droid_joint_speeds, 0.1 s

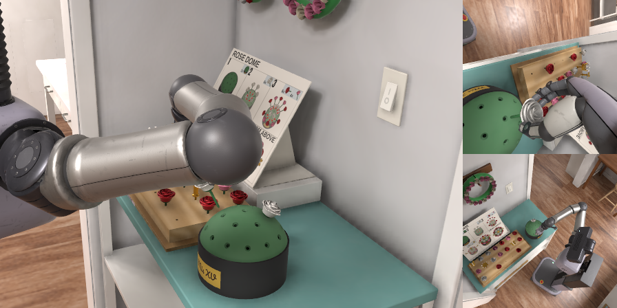R joints 137 64 56 137 -82 -58 -27, 385 -112 1053, 37 -31 -88, 7 95 -31, 35, tips 13 13 105, 20 61 105, 5 61 105, -8 36 47. Torso joints 801. Base. Camera -210 -841 1503, 62 68 -39, 75 -67 3

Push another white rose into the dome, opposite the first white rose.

[-0.01, 0.01, -0.01, -0.01, 0.00, 0.01, -0.02, 0.74, 0.000, 0.000, 0.000, 0.000, 0.000, 0.000, 0.000, 0.000, 0.000, 0.000, 0.000, 0.000, 0.000, 0.000, 0.000, 0.00]
